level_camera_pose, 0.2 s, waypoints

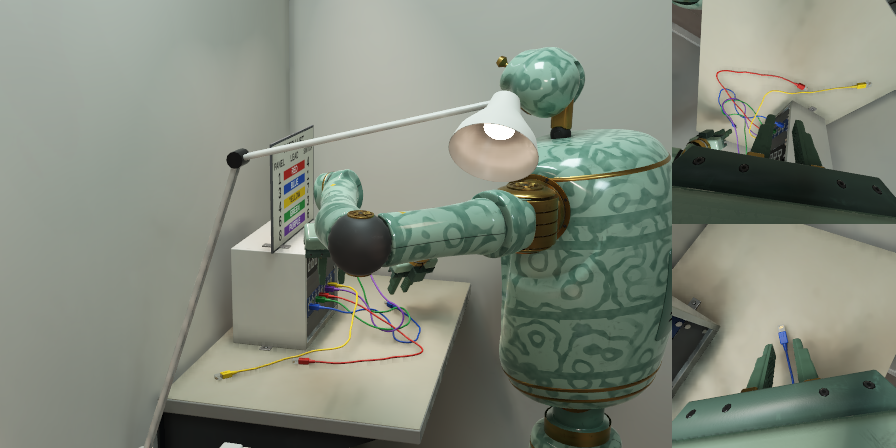R 154 655 1980, -26 81 52, 89 -1 46, 26. L -6 503 1583, -6 89 46, -99 0 -13, 25. Base. Camera 1534, 0 24 97, 100 0 0
R538664745474581552589499546026 L499626646494589546401500487025 B500500500

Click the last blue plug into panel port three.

R538665746 L498626646
